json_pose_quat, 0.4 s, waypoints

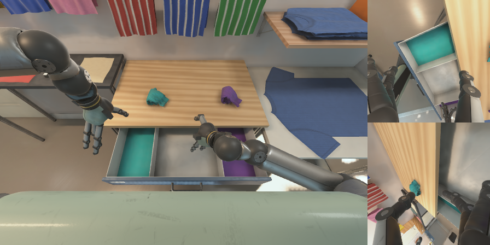R 438 -56 914, 68 31 -66, -69 -1 -72, 56, tips 0 -38 145, 23 102 129, 0 36 146, -23 103 129. L 393 276 986, -1 0 -100, 90 -45 -1, 126, tips 0 76 145, 23 -103 129, 0 -74 147, -23 -103 129. Base. Head 0 57. Camera 123 1 1450, 54 0 -84, 0 -100 0
{"right": {"position": [0.438, -0.056, 0.914], "rotation": [0.374, -0.688, 0.598, -0.173], "gripper": 0.056, "thumb": [0.000, -0.038, 0.145], "index": [0.023, 0.102, 0.129], "middle": [0.000, 0.036, 0.146], "ring": [-0.023, 0.103, 0.129]}, "left": {"position": [0.393, 0.276, 0.986], "rotation": [0.003, -0.850, -0.527, 0.002], "gripper": 0.126, "thumb": [0.000, 0.076, 0.145], "index": [0.023, -0.103, 0.129], "middle": [0.000, -0.074, 0.147], "ring": [-0.023, -0.103, 0.129]}, "base": [0.000, 0.000, 0.000], "head": [0.001, 1.002]}

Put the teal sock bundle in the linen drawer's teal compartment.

{"right": {"position": [0.439, -0.062, 0.911], "rotation": [0.371, -0.689, 0.598, -0.173], "gripper": 0.057, "thumb": [0.000, -0.039, 0.145], "index": [0.023, 0.102, 0.130], "ring": [-0.023, 0.102, 0.129]}, "left": {"position": [0.394, 0.275, 0.985], "rotation": [0.005, -0.852, -0.523, 0.005], "ring": [-0.023, -0.104, 0.128]}, "head": [0.001, 1.000]}
